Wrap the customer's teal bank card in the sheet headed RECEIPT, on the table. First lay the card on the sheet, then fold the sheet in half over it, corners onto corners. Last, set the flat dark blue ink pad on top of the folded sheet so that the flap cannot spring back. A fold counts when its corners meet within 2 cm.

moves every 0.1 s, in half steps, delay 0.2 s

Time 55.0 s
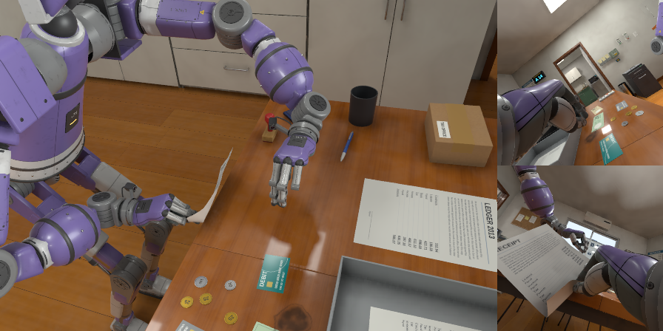C541 R455676407583555496552419472000t515539625i517552626m506543568r490541560e368645353 L504644388479574436524567570000t515459624i524449625m507449624r490459560e483593486

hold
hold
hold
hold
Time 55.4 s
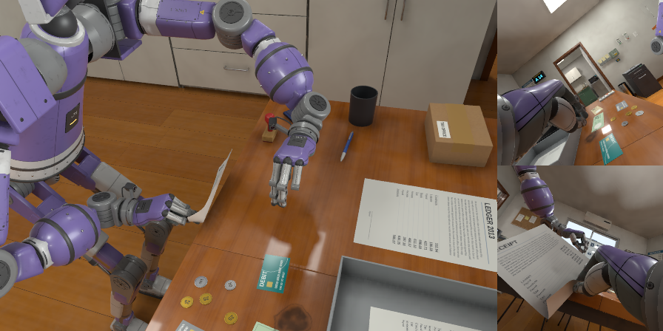C541 R455676407583555496552419472000t515539625i517552626m506543568r490541560e368645353 L504644388479574436524567570000t515459624i524449625m507449624r490459560e483593486

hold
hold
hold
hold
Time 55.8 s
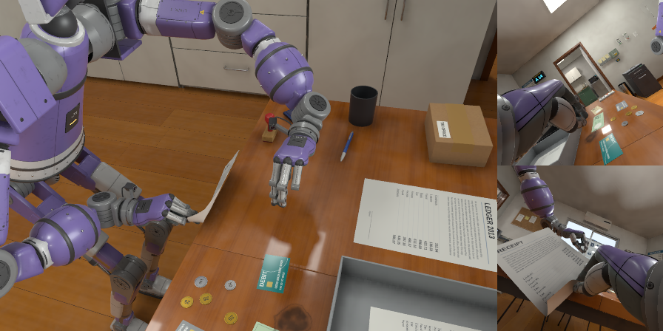C541 R455676407583555496552419472000t515539625i517552626m506543568r490541560e368645353 L504644388479574436524567570000t515459624i524449625m507449624r490459560e483593486

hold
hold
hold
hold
